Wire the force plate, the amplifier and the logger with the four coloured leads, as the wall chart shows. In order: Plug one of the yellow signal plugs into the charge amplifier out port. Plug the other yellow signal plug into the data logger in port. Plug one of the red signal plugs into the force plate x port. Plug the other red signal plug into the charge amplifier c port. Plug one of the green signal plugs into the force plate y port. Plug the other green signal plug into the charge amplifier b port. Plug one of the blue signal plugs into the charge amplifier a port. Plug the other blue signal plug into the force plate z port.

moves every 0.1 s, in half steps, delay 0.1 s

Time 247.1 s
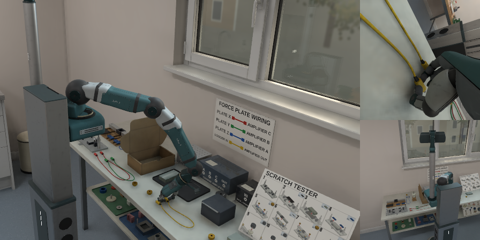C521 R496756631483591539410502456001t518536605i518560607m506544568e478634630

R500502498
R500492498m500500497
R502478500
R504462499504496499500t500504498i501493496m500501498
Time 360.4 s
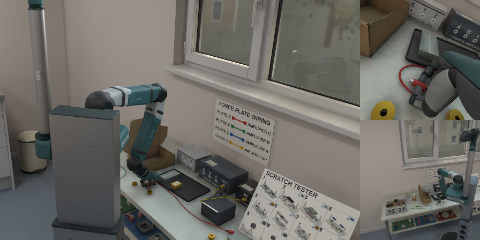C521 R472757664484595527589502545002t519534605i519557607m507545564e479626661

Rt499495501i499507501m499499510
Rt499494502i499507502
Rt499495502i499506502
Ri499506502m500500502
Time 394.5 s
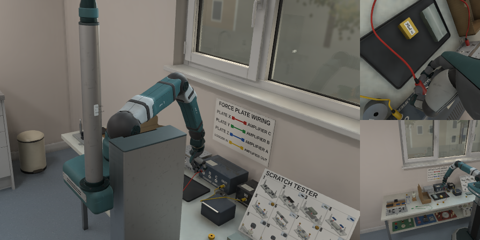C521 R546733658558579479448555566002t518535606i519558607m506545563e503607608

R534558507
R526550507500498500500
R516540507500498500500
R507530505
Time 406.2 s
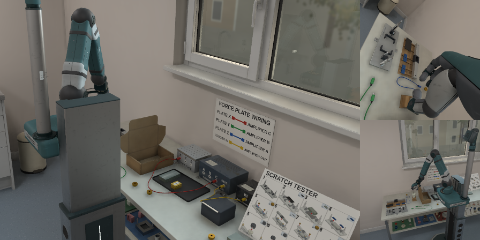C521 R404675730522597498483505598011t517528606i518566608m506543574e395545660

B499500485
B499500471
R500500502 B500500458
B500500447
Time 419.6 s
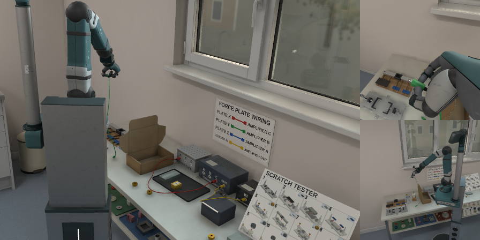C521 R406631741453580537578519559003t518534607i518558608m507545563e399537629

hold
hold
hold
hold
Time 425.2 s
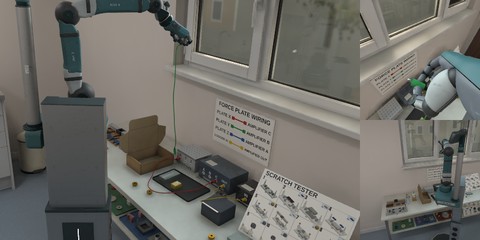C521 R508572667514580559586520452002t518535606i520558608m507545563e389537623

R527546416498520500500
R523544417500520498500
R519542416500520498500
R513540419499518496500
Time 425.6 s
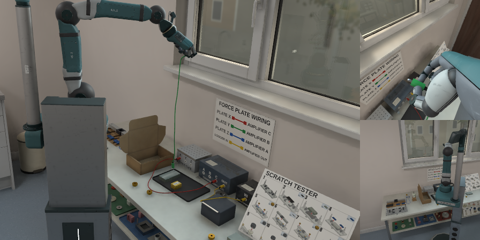C521 R514581650523580556577520440002t518535606i520558608m507545563e389537625

R510538424499518494500
R508534433499516496500
R506530443499512496500
R505524456499510496500
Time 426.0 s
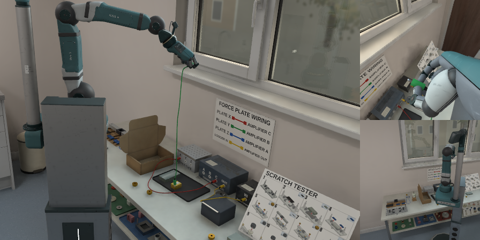C521 R516589636532579552570518431002t518535606i520558608m507545563e389537626

R503518467500508498500t502507497i500493496
R502510479t502506498
Rt501503499i500496498
hold
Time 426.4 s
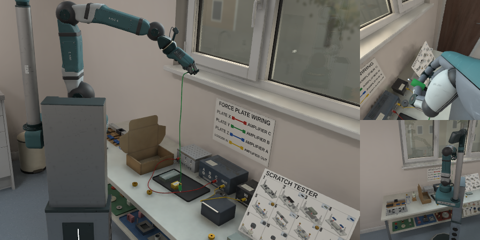C521 R517592630535579551567517428002t519534607i518558607m507545563e389537626

Rm500500501
hold
R500500500
hold
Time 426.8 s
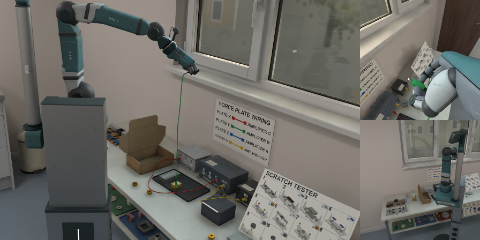C521 R517592630535579551567516428003t519534607i518558607m507545563e389537626

hold
hold
hold
hold
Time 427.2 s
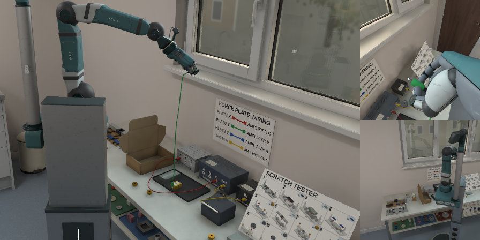C521 R517592630535579551567516428003t519534607i518558607m507545563e389537626

hold
hold
hold
hold
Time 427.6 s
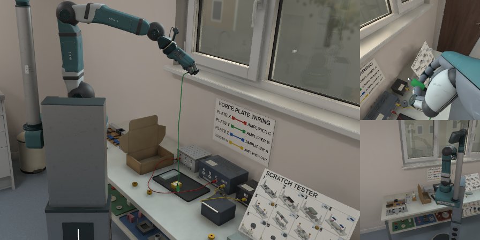C521 R517592630535579551567516428003t519534607i518558607m507545563e389537626

hold
hold
hold
hold
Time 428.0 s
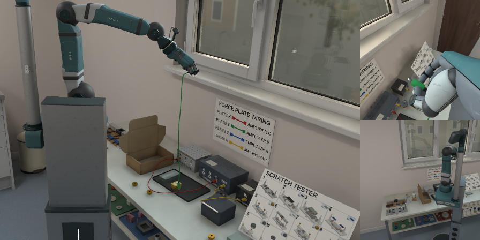C521 R517592630535579551567516428003t519534607i518558607m507545563e389537626

R499510494500502498500
R497522488
R492528493
R492532500500500498500
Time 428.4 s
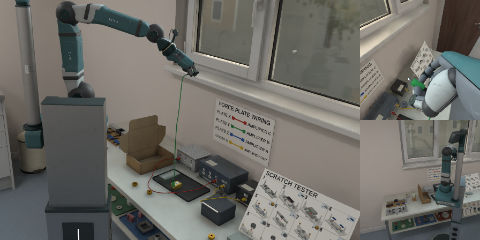C521 R517596629536578550567516427003t519534607i518558607m507545563e389537626

R489536498
R490538492500502498500
R497540478500506498500
R504542469500508500500
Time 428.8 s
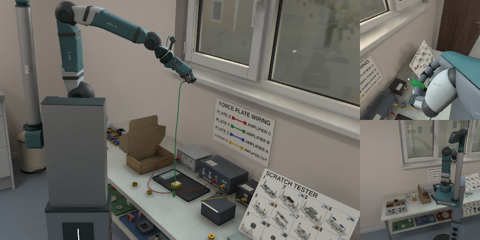C521 R515603627538578550566514426003t519534607i518558607m507545563e389537627

R509544467500508500500
R512546471500506500500
R505544487500502502500
R498544509501498504500
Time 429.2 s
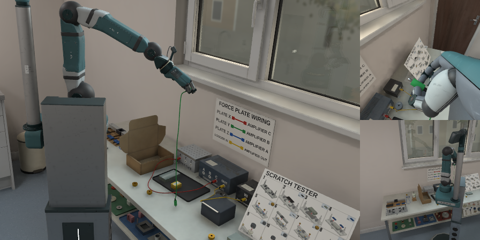C521 R517613621541578548562515423003t519534607i518558607m507545563e394537626

R482542539502492508500
R465536565502486510500
R456528581503482512500t500505497
R455522587501480514500t500506497i501495498
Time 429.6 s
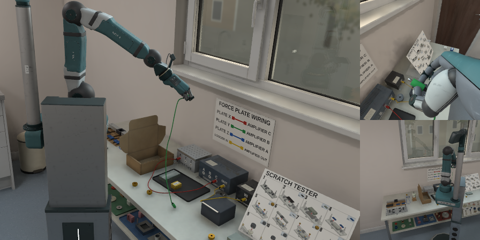C521 R512622632532580551567519428003t519534607i518558607m507545563e393537626

R459534584502482518500t500507497
R463554577502484518500t501507497i501494497m500500499
R473574563502488518500t501508496i501493496
R478586550501492516500t501509496i501492496
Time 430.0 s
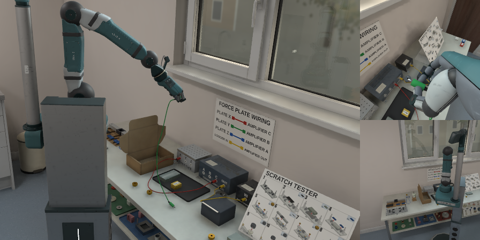C521 R502632648515582555573529438002t518534606i518558608m507545563e397537626

R485584536501496514500
R489576525501498512500
R490566519500500510500
R493554514502502508500t501507497i501493496
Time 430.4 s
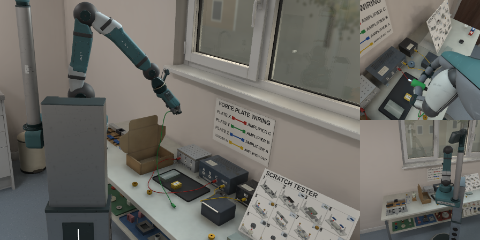C521 R499650654505583556571537440002t518535606i518558608m507545563e411538628

R494540511501502506500t501506497
R496528509501500504500t501503499i501496498
R497516505
Rm500500501
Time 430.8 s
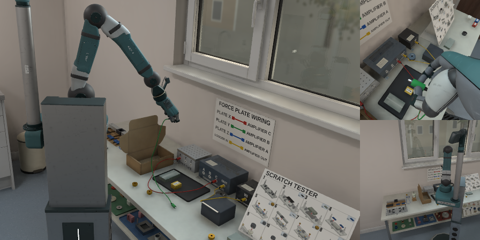C521 R498658657502582557569540440002t518534607i518558608m507545563e417539630

Rt501504498
hold
hold
hold
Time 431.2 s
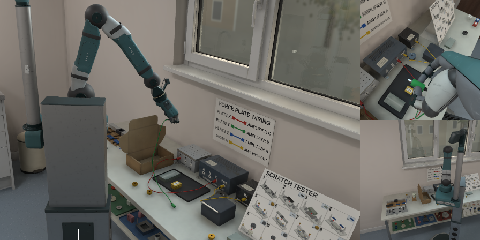C521 R497658657502582557569540440003t518534607i519558608m507545563e417539630

hold
hold
hold
hold
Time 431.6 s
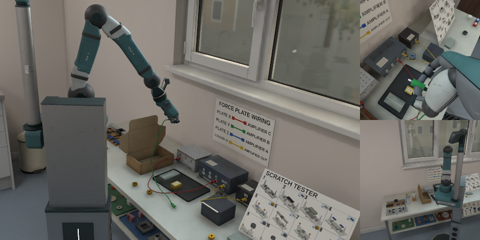C521 R497658657502582557569540440003t518534607i519558608m507545563e417539630

hold
hold
R499518506501502504500
R497540515501504506500
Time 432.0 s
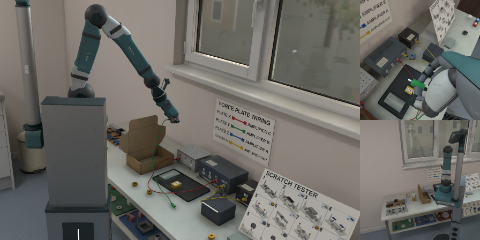C521 R497660657501582557568541440003t518534607i519558608m507545563e418539630

R497558525504504507500
R498568539505504505500
R502572555506500501500
R504572569508498498500t501506497i501495497
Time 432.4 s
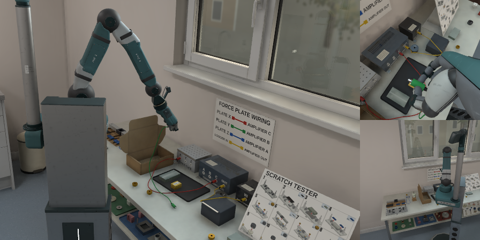C521 R497674666499580560566546440003t518534607i519558608m507545563e432544636

R507568578509496496500i501494497
R509564582509492494500t501507497m500500499
R509564582509492494500t501508497i501493496
R511564581507492494500t501509496i501492495
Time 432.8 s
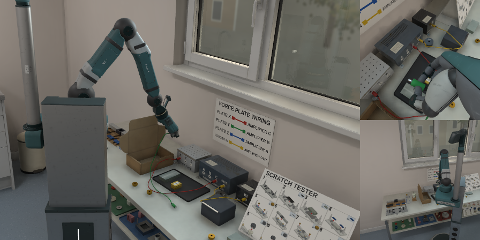C521 R499689683499576565570547446002t518534606i519558608m507545563e446555648

R515566579507494496500
R516570574506498501500
R519576568507500503500
R521580561505504505500
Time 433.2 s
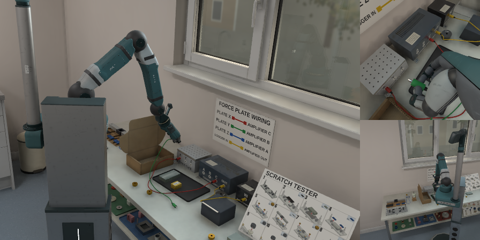C521 R502705699497573568571550450002t518535606i518558607m507545563e456570661

R525586550504508509500
R527590539501510512500
R527590531501510512500
R524590528500508510500
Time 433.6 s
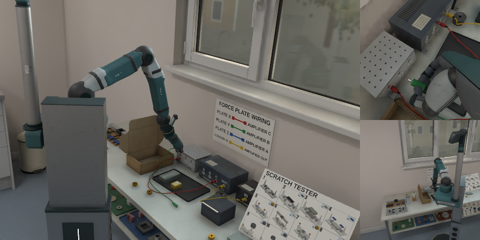C521 R508724709495572569563556446002t518535606i518558607m507545562e464589670

R521584520500506508500
R517574515499506504500
R514562509500504502500
R511552504
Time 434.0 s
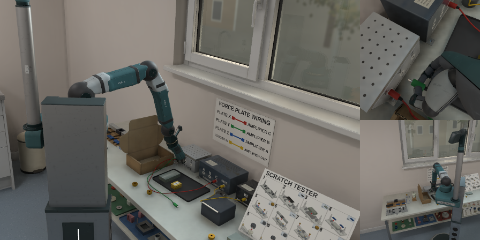C521 R511741713494572569558558444002t518535606i518558607m507545562e467606673

R507540503500502500500
R504530501t501507497i502493496
R502514500t501504499i501495498
R502504498t501503499i501496498
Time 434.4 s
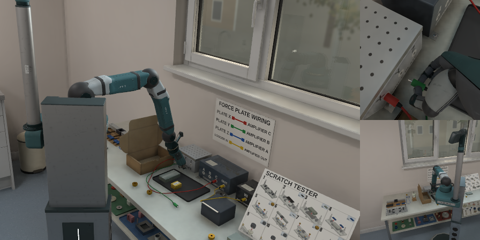C521 R512748714494572569558559443002t518534606i519558608m507545562e468612674

Rm500500501
hold
Rt500504498
hold
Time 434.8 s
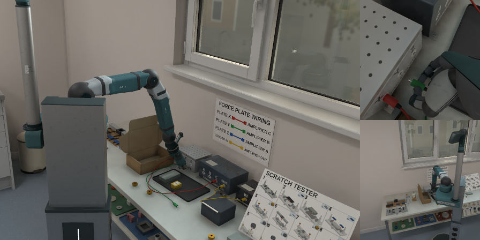C521 R512748713495572569558559443003t518534607i519558608m507545563e468612674

hold
hold
hold
R504498501500504500500
R507498503502506502500
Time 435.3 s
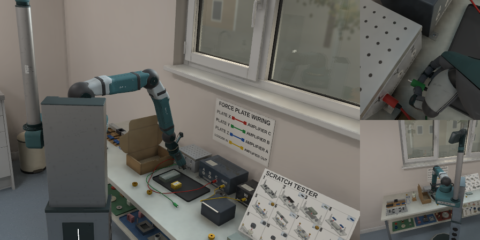C521 R512748713495572569558559443003t518534606i519558608m507545563e468612674

R507500505503508503500
R508500507503508503500
R508500507502506502500
R508500507500506502500
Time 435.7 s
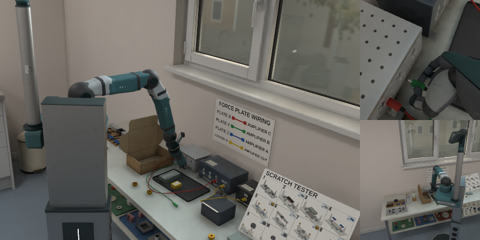C521 R514748715498571570553561441003t518534606i519558608m507545563e468613674

R507500505
R507500505
R505500503
R503500503500500500500
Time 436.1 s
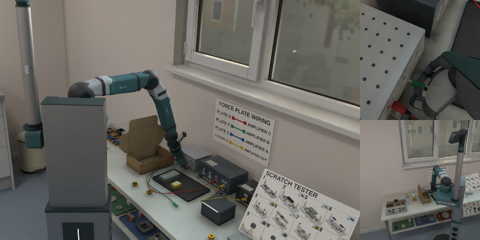C521 R516748716498571571551561440003t518534606i519558608m507545563e468614674

R505500503
R505500505
R507500505
R507500505
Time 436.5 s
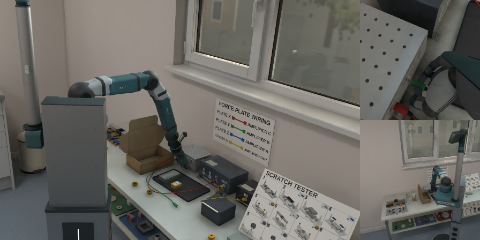C521 R517748717498571571551561440003t518534606i519558608m507545563e468615674

Rt501505498
R503498503t502506498i501495497
Rt502507498i501494497
Rt502507497i501493496m500500499
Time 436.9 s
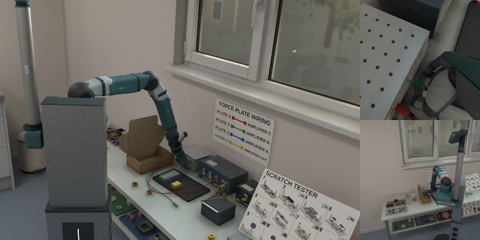C521 R517748717498571571551561440002t517534606i519558607m507545563e468615674

Rt502510496i501491495
R505498505t502513493i502487492
R506498509t503514493
R506496511i502486492
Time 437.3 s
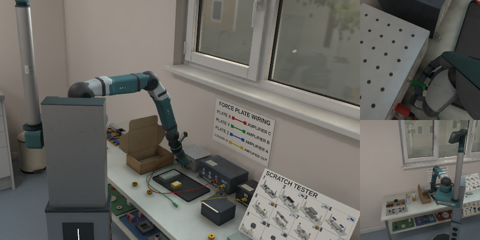C521 R517748717498571571551561440001t517535606i522559608m507545563e468615674

R509492512502498498500i499485491
R511494514
R511496512
R511496512
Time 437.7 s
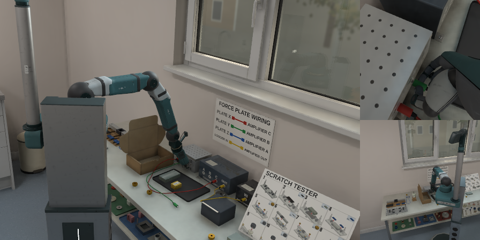C521 R518748718498571571551561440001t517536605i519559608m507545562e468615674

R513496514
hold
R508496510
R510498508
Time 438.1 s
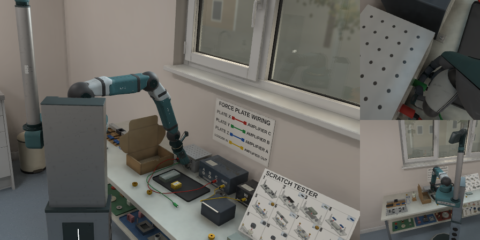C521 R518748719498571571551561440001t517536605i519559608m507545562e468616674

Rt504512495
hold
R508498507
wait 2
R505498505
R502498502500500500500
R502500500
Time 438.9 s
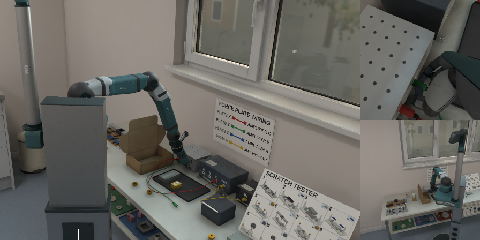C521 R518748718498571571551561440001t517536606i519558608m507545562e468616674

R500500500
R500500498
R498500500
Rt503511495i502487491
Ri502488492
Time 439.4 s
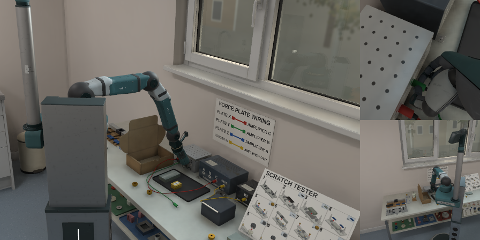C521 R518748718498571571551561440001t518535606i519558608m507545562e468615674

Rt502506498i501492494
Rt501507498i500490493
Rt501506498i500491494
R502498502t500502499i500497498
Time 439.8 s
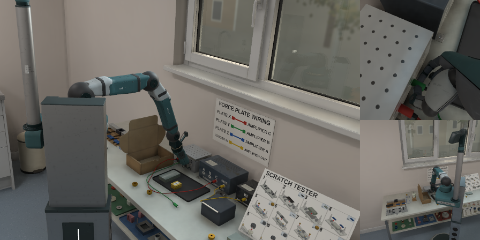C521 R518748718498571571551561440002t519535606i520558608m507545562e468615674

R505498503t501499500i501501500
R505500503t501496501i501503500
Rt501495501i501505500
hold
R500500500t499499499i499503500m500499503
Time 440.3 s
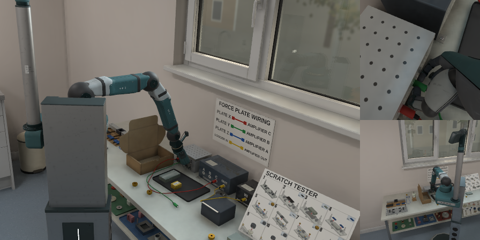C521 R519748719498571571551561440008t520530607i521562608m507545562e468616674

Ri498501500m500498507
Rt498500500m500498507
R500498498t499498500i498502500m500500507
R498492490t499498500m500501505
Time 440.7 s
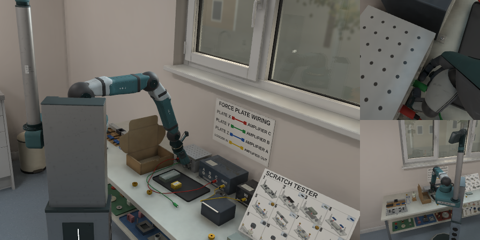C521 R519748719498571571551561440009t518530606i519564608m507543569e468616674

R496482482500502500500
R497468476500504500500
R497458474
R497450474499498496500m500500501
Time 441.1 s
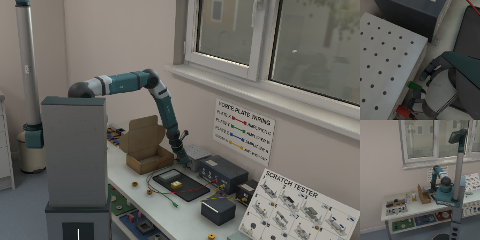C521 R518743714500571571550561439012t518528606i518566608m507544573e469608672

R496448470500492490500
R496462460499484484500
R493478450495478478500
R493488446495476475500
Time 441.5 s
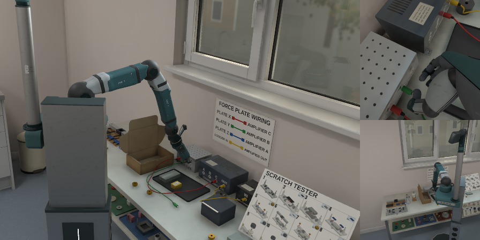C521 R517733706500571570561555443012t518528606i518566608m507544574e469599667

R492492444494476473500
R490496445492476473500
R492498444490478471500
R492500444488480472500
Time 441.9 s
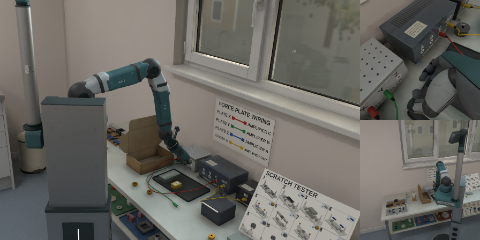C521 R516732694503575566580537454012t518528606i518566608m507544574e472597661

R492500444486482472500
R492500444484482473500
R490500443482482475500
R490500443480484476500
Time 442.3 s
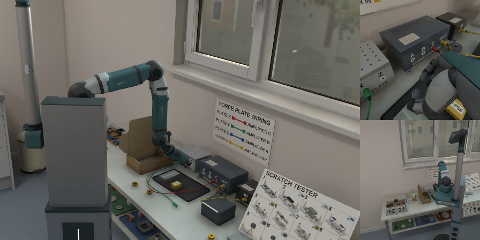C521 R514732681510581558592515464012t518528606i518566608m507544574e475599655

R492500442477484478500
R492500442475484481500
R492498442473484481500
R491500440470484486500
